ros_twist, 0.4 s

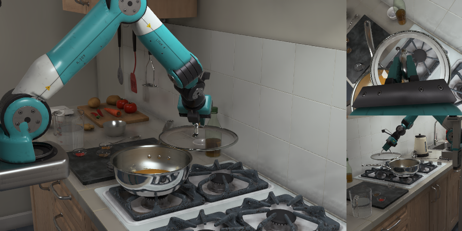R 767 5 1147, 48 53 -70, 74 -67 1, 15. Camera 50 -1194 1552, 45 85 -27, 89 -47 -1

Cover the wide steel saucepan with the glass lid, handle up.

twist: {linear: {x: -0.235, y: -0.006, z: -0.001}, angular: {x: 0.00, y: 0.00, z: 0.00}}
gripper: {position: 0.000}
